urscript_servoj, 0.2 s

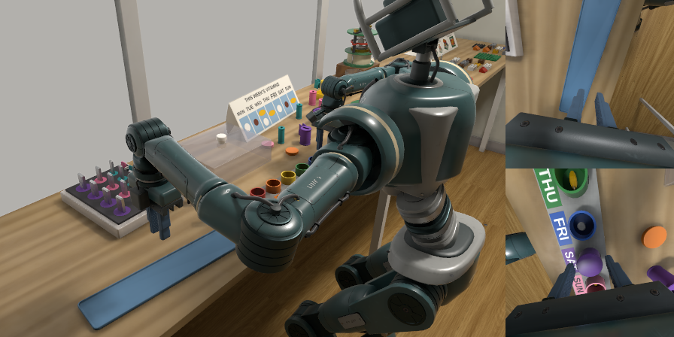R joints 79 51 -84 130 -97 92 -11, 333 -169 63, 0 0 -100, 100 0 0, 56. L joints 88 103 -77 109 -86 99 -84, 299 521 153, 1 0 -100, -100 2 -1, 21. Torso joints 307. Base. Camera -292 900 685, 58 -65 -50, -74 -67 0
servoj([1.3727, 0.8935, -1.4728, 2.2769, -1.7009, 1.6122, -0.1911]) # right
rq_move(125) # right
servoj([1.5360, 1.7890, -1.3524, 1.9018, -1.5042, 1.7354, -1.4696]) # left
rq_move(206) # left
set_torso([0.307])
set_base([0.000, 0.000, 0.0000])

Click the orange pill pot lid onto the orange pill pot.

servoj([1.4051, 0.8832, -1.4451, 2.2564, -1.6532, 1.6395, -0.2020]) # right
servoj([1.5354, 1.7894, -1.3530, 1.9014, -1.5043, 1.7344, -1.4702]) # left
set_base([0.000, 0.000, -0.0001])
